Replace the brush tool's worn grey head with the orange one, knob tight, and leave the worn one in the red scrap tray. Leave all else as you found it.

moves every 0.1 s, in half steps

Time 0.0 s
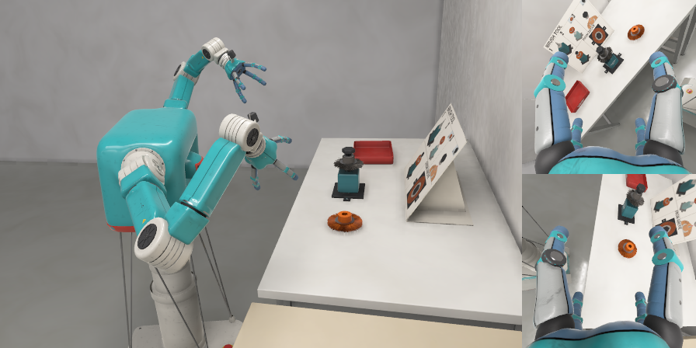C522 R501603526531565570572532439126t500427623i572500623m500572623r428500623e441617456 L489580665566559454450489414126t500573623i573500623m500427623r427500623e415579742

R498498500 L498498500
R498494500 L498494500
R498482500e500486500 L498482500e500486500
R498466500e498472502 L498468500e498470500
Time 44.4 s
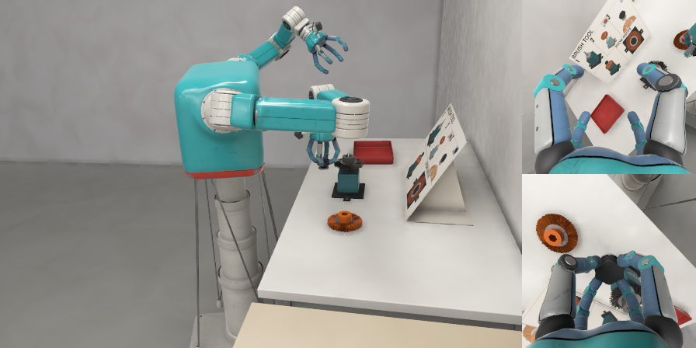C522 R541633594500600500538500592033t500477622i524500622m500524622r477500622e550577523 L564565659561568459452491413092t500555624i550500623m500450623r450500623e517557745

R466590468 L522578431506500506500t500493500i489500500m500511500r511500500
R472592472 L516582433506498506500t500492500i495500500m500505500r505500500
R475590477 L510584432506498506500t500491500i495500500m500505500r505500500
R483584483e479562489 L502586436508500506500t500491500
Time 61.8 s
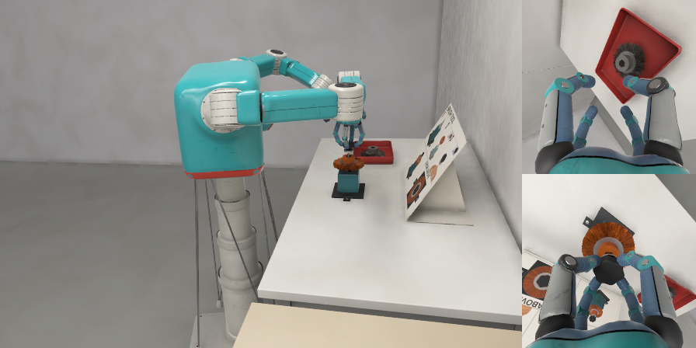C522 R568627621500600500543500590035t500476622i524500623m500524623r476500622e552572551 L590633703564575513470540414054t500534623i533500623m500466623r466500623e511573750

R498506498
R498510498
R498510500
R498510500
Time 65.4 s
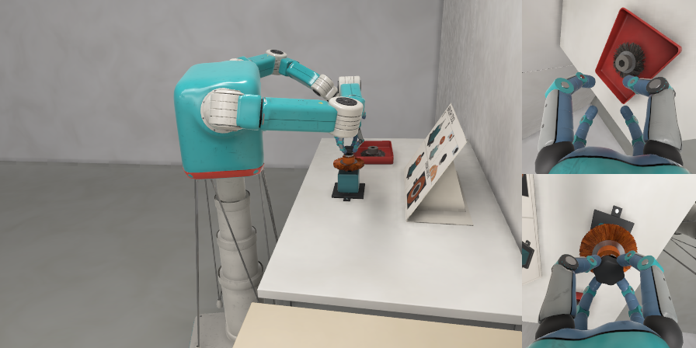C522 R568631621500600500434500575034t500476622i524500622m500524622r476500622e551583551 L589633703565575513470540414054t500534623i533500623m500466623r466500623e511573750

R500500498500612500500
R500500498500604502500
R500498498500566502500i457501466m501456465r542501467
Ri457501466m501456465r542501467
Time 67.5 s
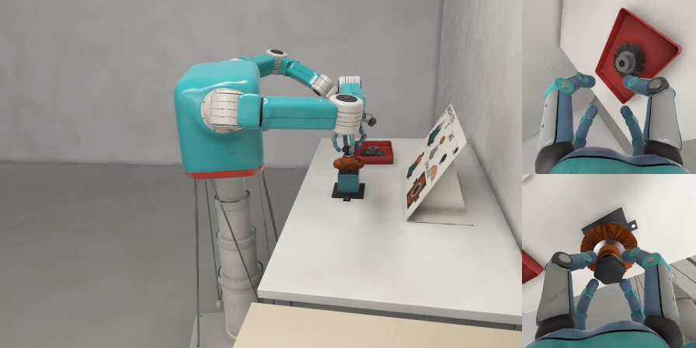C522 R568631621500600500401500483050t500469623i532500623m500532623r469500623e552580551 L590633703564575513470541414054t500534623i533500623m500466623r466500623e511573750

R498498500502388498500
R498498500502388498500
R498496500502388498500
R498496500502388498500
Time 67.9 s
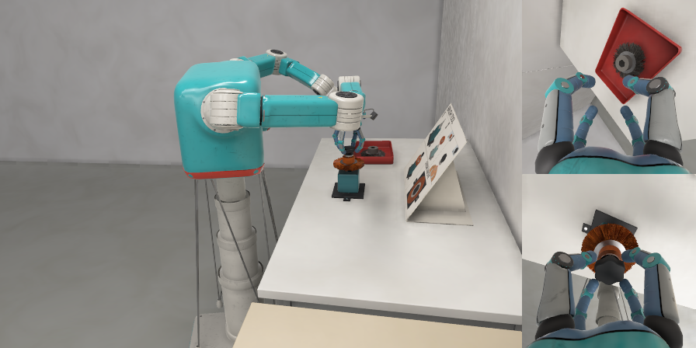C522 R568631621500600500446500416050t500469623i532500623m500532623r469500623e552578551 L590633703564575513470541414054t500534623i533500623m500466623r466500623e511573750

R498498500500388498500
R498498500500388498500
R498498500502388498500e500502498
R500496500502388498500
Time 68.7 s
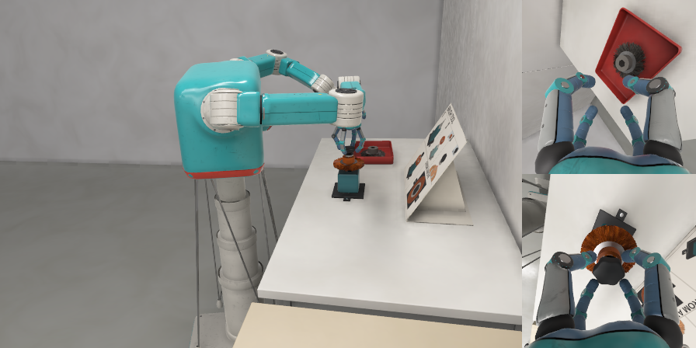C522 R568631621500600500583500444050t500469623i532500623m500532623r469500623e552576551 L589633703565575513470540414054t500534623i533500623m500466623r466500623e511573750

R498496500502388498500
R498498500500388498500
R498498500500388498500
R498498500502388498500
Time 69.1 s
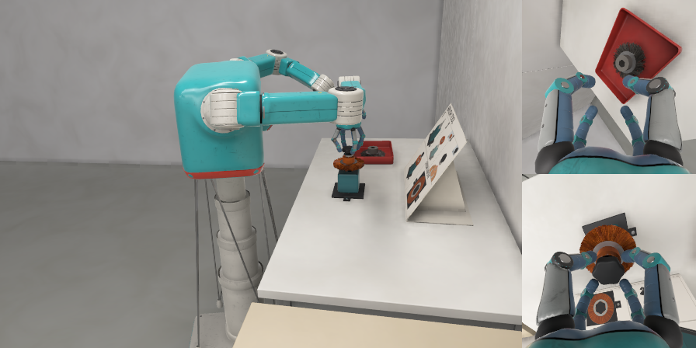C522 R568631621500600500594500533050t500469623i532500623m500532623r469500623e552575551 L589633703565575513470541414054t500534623i533500623m500466623r466500623e511573750

R498496500502388498500
R498496500500394498500t500503501i496500500m500495500r503500501
R498496500500426498500t500511501i488500500m500488500r511500501
R498498500500462500500t500511500i488500500m500488500r512500500
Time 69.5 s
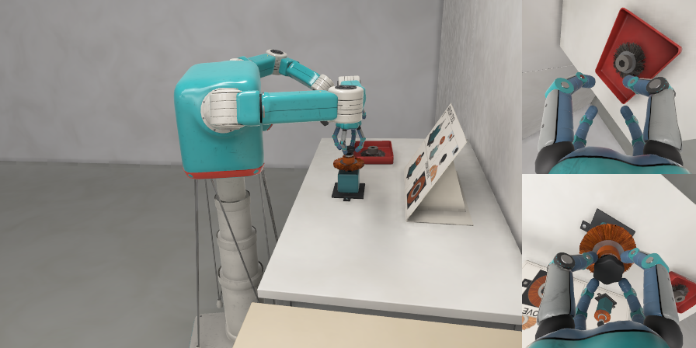C522 R568631621500600500550500587043t500472623i528500623m500528623r471500624e552574550 L590633703565575513470540414054t500534623i533500623m500466623r466500623e511573750

R498498500500486500500t500504498i494500498m500494498r506500498
Rt500515492i479500489m500478488r522500488
Rt500527483i464500474m500463474r537500474
Rt500533478i459500467m500458466r543500466
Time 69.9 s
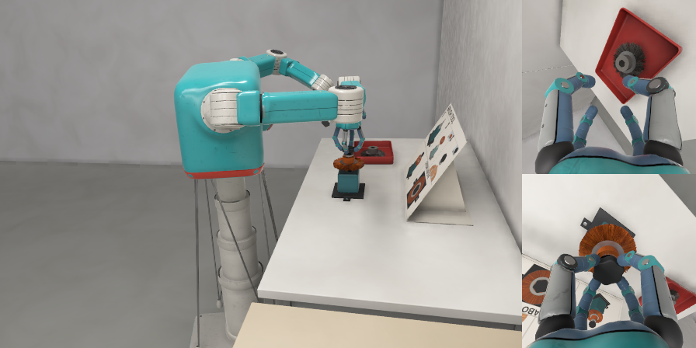C522 R568631621500600500544500590035t500475623i524500622m500524622r475500623e552574551 L590633703564575513470540414054t500534623i533500623m500466623r466500623e511573750

R498496500500508500500t500532479m500459468r542500467
R500494500500546500500t500531480i460500469r541500468e500510502
R500494500500586502500
R500494500500606502500
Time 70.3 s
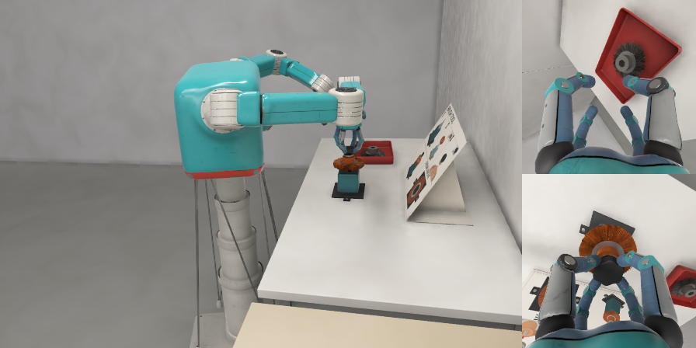C522 R568631621500600500570500571034t500476622i523500622m500524622r476500622e552575550 L590633703564575513470540414054t500534623i533500623m500466623r466500623e511573750

R498494500498610500500
R498494500498610500500
R498494500500610502500
R498494500500610502500
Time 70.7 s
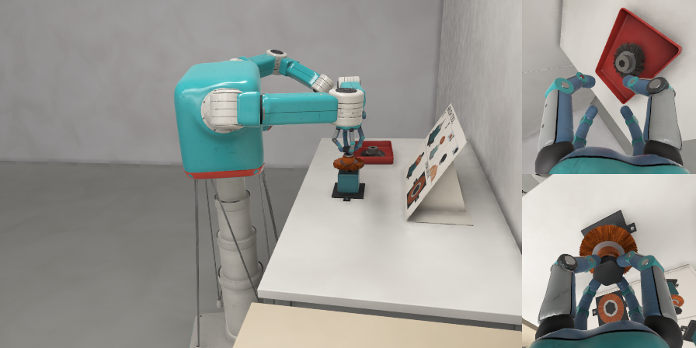C522 R568631621500600500600500498034t500476622i523500622m500524622r475500622e552576550 L590633703564575513470541414054t500534623i533500623m500466623r466500623e511573750

R498494500500612502500
R498494500500612502500
R498494502500610502500
R498494502498610502500
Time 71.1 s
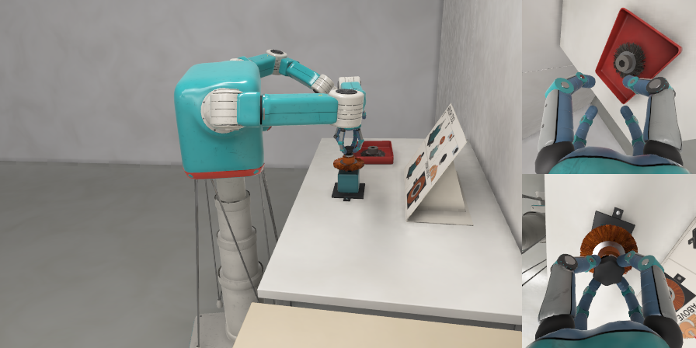C522 R568631621500600500567500426034t500476622i523500622m500524622r475500622e552576550 L590633703564575513470541414054t500534623i533500623m500466623r466500623e511573750

R498494502500610502500
R498494502500610502500
R498494502500612502500e498514498
R498494502500612502500
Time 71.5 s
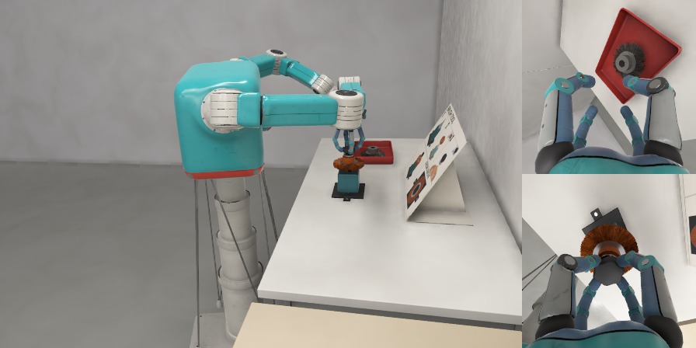C522 R568631621500600500492500400034t500476622i523500622m500524622r475500622e552578551 L590633703564575513470541414054t500534623i533500623m500466623r466500623e511573750

R498494502500610502500
R498494502500610502500
R498494502500610502500
R498494502500610500500
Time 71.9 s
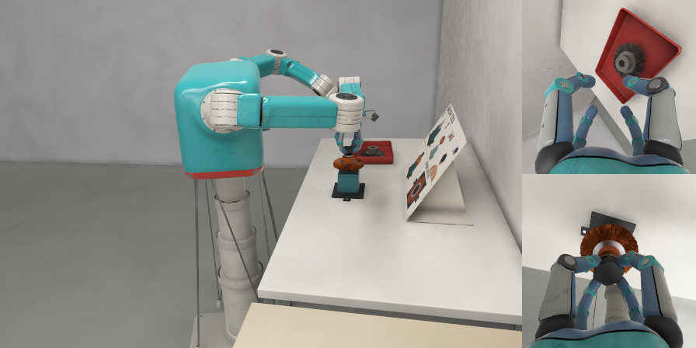C522 R568631621500600500422500438034t500476622i523500622m500524622r476500622e552580550 L590633703564575513470541414054t500534623i533500623m500466623r466500623e511573750

R498494502500612500500
R500494502500612502500
R500494502500610502500
R500494502500610502500
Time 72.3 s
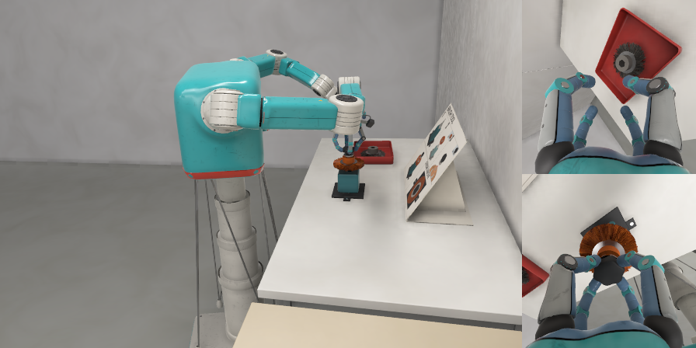C522 R568632621500600500401500514034t500476622i523500622m500524622r476500622e552581551 L590633703565575513470541414054t500534623i533500623m500466623r466500623e511573750

R500494502500610502500
R500494502500612500500e498514504
R500494500500612500500
R500494500500610500500
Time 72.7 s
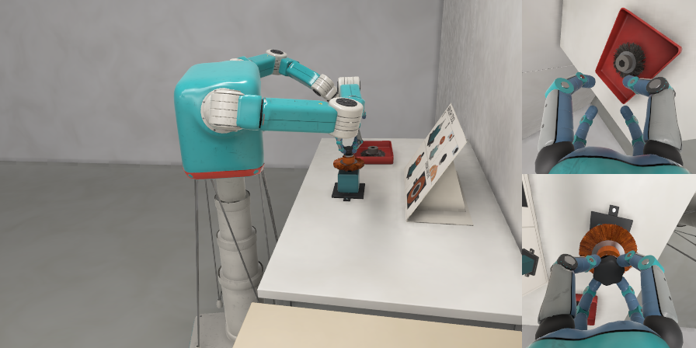C522 R567632621500600500443500582034t500476622i523500622m500524622r476500622e551584551 L590633703565575513470541414054t500534623i533500623m500466623r466500623e511573750

R500494500500602502500
R500494500500566502500
R500494500500526500500
hold
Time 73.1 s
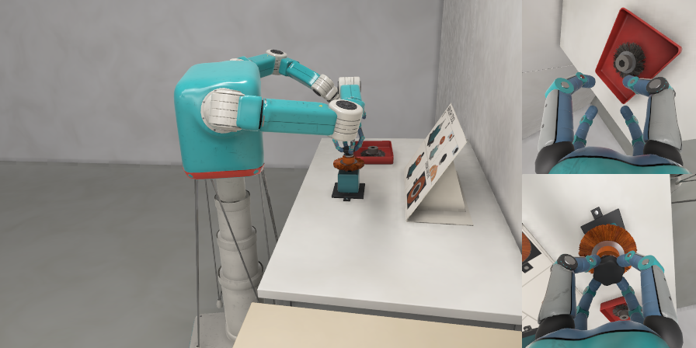C522 R567632621500600500488500599034t500476622i523500622m500524622r476500622e551585551 L590633703564575513470541414054t500534623i533500623m500466623r466500623e511573750

hold
R500494500500496500500t500524486i467499479m499467478r534499479
R500494500500492500500t500509496i487500495m500487495r513500495
R500494500500490500500t500499500i501500500m500501500r499500500
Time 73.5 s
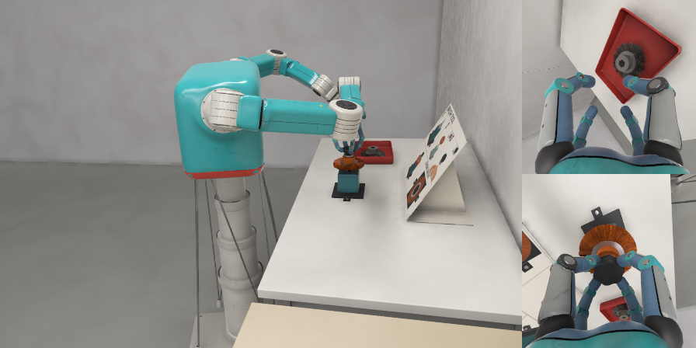C522 R567632621500600500487500599035t500476622i524500622m500524622r475500622e551585551 L589633703564575513470541414054t500534623i533500623m500466623r466500623e511573750

R500494500502486498500t500498500i502500500m500502500r498500500
R500496500502472498500t500497500i502500500m500503500r497500500
R498498500500452500500t500497500i502500500m500503500r497500500
R498498498500424500500
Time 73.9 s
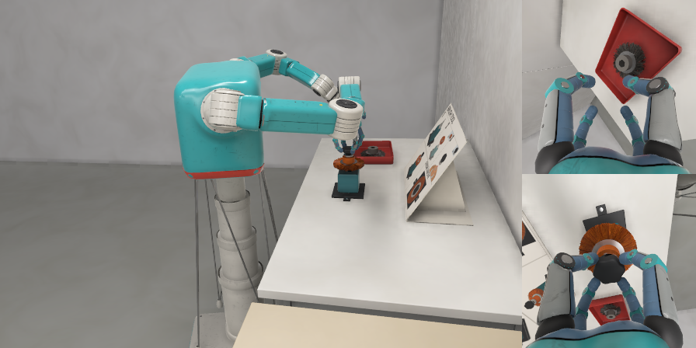C522 R568631622500600501471499596042t500472622i528500623m500527622r473500623e551584551 L589633703565575513470541414054t500534623i533500623m500466623r466500623e511573750

R498498500500402498500t500499500
R498498500500392498500i502500500m500502500r498500500
R498498500500390498500t500499500i503500500m500502500
R498496500502390498500m500502500
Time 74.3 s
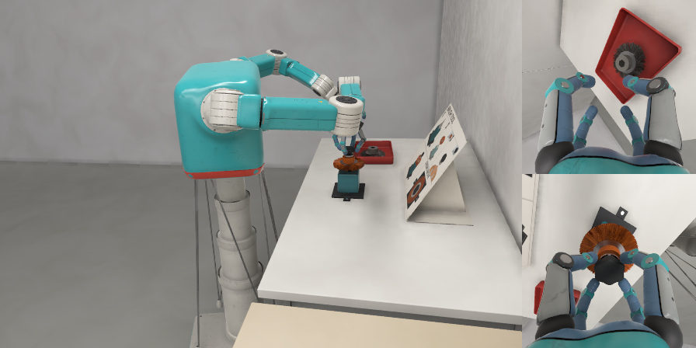C522 R568631621500600500411500545046t500470622i529500623m500529623r470500623e551581551 L589633703565575513470540414054t500534623i533500623m500466623r466500623e511573750

R498496500502390500500m500502500r499500500e500498498
R498498500500390500500t500499500
R498498500500390498500
R498496500502390498500
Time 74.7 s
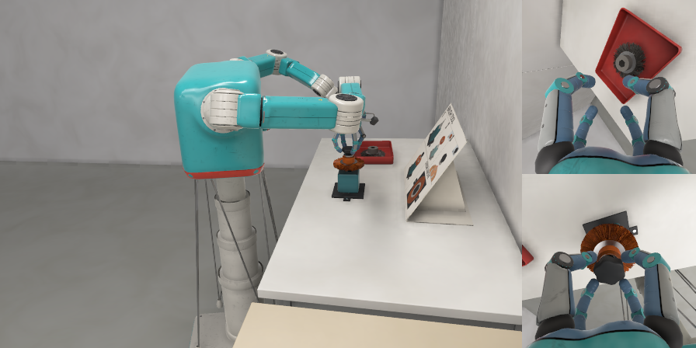C522 R568631621500600500406500466049t500469623i531500623m500531623r469500623e552580551 L590633703565575513470541414054t500534623i533500623m500466623r466500623e511573750

R498498500502390498500i501500500
R498498500502390498500
R498496500502390498500
R498496500500390498500
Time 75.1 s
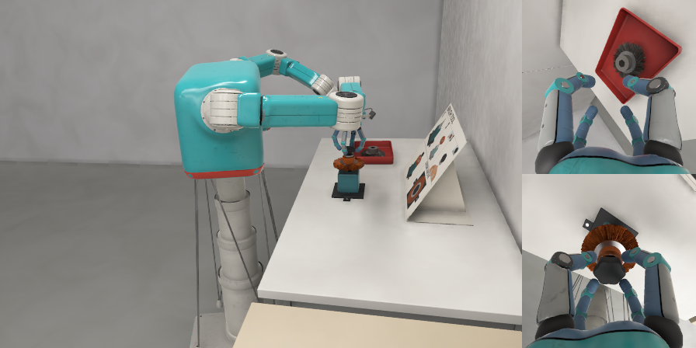C522 R568631621500600500451500413049t500469623i532500623m500531623r469500623e552578550 L590633703564575513470541414054t500534623i533500623m500466623r466500623e511573750

R498498500500390498500
R498498500502390498500
R498496500502390498500
R498496500500390498500
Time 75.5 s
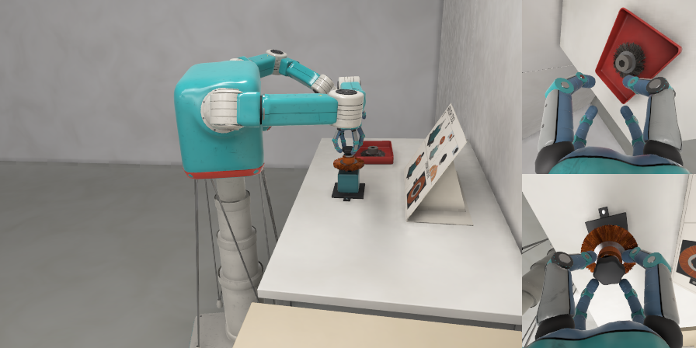C522 R568631621500600500530500404049t500469623i532500623m500531623r469500623e552576550 L590633703564575513470540414054t500534623i533500623m500466623r466500623e511573750

R498498500500390498500e500502502
R498498500500390500500
R498498500500390500500
R500496502502390498500
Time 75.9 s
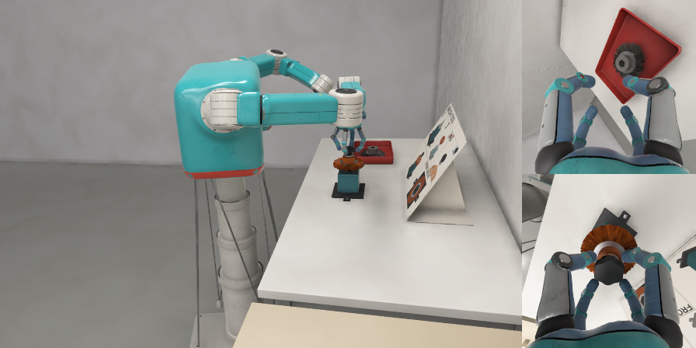C522 R568631621500600500594500465049t500469623i532500623m500531623r469500623e552576551 L590633703564575513470541414054t500534623i533500623m500466623r466500623e511573750

R498496500502390498500
R498498498500390498500
R498498500500390498500
R498498502502390500500
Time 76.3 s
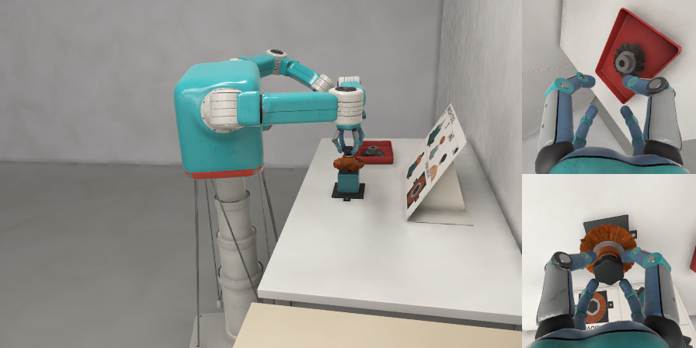C522 R568631621500600500590500544049t500469623i532500623m500531623r469500623e552575551 L590633703565575513470541414054t500534623i533500623m500466623r466500623e511573750

R498496500502396500500t500503500i497500500m500497500r503500500
R500496500500428498500t500511500i489500500m500489500r511500500
R498496500500464498500
R498498500500486500500r507500500
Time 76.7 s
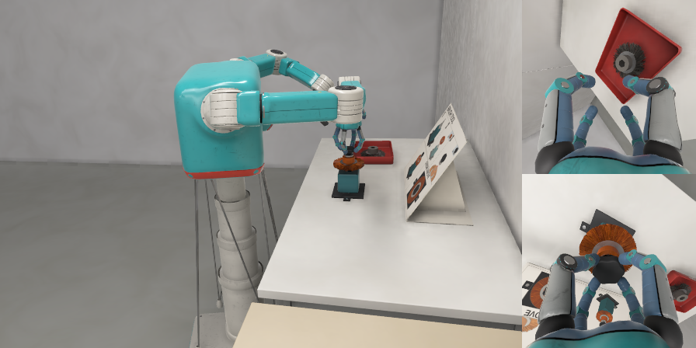C522 R568631621500600500554500584037t500475623i526500623m500525623r474500623e552574551 L589633703565575513470541414054t500534623i533500623m500466623r466500623e511573750

Rt500507496i489500495m500489495r512500494
Rt500520489i472500483m500472483r530500482
Rt500530479i460500468m500460468r541500467
R498496500500508500500t500526484i465500476m500466476r536500475
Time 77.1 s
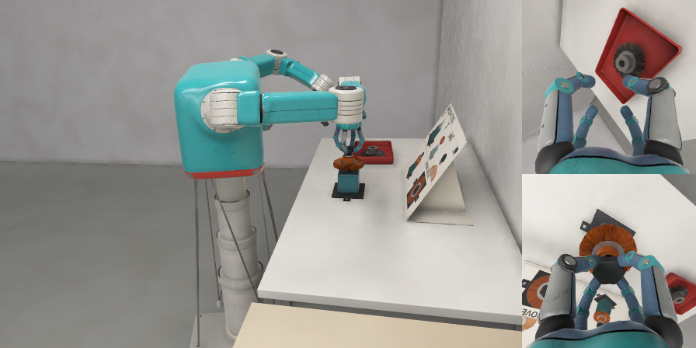C522 R568631621500600500552500585034t500476622i524500622m500523622r476500622e552574551 L590633703564575513470540414054t500534623i533500623m500466623r466500623e511573750

R498496500500544500500t500521488i471500482m500471482r530500481
R498496500500584500500i471500483r530500482
R498496500500604500500t500521489e500508500
R498496500498608502500
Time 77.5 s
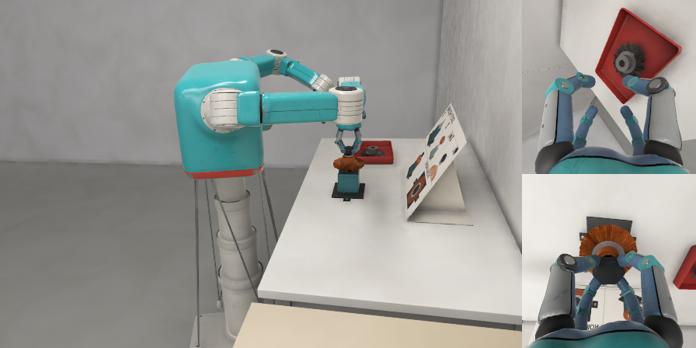C522 R568632621500600500587500548034t500476622i524500622m500523622r476500622e552575550 L590633703564575513470541414054t500534623i533500623m500466623r466500623e511573750

R498496502498610502500
R498496502500610502500
R498496500500608500500t500523488i469500481m500469481r532500480
R498496500500608502500t500525485i466500477m500466477r536500476
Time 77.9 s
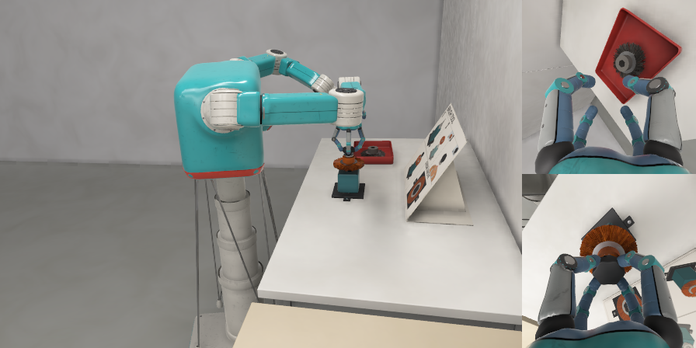C522 R568632621500600500598500480034t500476622i524500622m500523622r476500622e552576550 L590633703564575513470541414054t500534623i533500623m500466623r466500623e511573750

R498496502500610502500m500467478r535499477
R498496502500610502500t500521489i471499483m500471483r530499482
R498494502498608502500t500522488i470499481m500469481r532499480e498510500
R498496502498608502500t500525485i466499477m500466477r536499476
